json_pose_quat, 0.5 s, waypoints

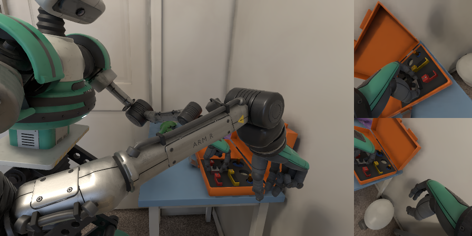R 564 -272 911, 0 0 -100, 90 44 0, 24, tips 15 27 124, 24 66 125, 7 66 125, -10 41 66, -22 39 60. L 534 -21 806, -2 14 -99, -100 -3 2, 23, tips 15 -26 124, 24 -63 126, 6 -64 126, -10 -43 56, -22 -42 51. Base. Camera 346 -593 1175, 8 95 -31, 100 -8 3
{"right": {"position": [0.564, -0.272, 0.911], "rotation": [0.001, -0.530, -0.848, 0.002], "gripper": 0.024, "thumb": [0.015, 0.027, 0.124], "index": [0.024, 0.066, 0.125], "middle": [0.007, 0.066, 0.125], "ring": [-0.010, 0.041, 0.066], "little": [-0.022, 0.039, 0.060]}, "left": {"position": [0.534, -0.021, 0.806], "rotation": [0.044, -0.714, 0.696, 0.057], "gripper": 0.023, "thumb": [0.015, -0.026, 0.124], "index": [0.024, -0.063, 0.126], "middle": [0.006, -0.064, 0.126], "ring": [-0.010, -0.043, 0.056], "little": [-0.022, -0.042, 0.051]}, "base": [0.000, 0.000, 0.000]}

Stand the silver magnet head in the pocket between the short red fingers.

{"right": {"position": [0.563, -0.273, 0.911], "rotation": [0.002, -0.530, -0.848, 0.004], "ring": [-0.010, 0.041, 0.065], "little": [-0.021, 0.039, 0.060]}, "left": {"position": [0.534, -0.020, 0.806], "gripper": 0.030, "thumb": [0.015, -0.022, 0.125], "index": [0.024, -0.067, 0.127], "middle": [0.007, -0.068, 0.126], "ring": [-0.010, -0.042, 0.056]}}
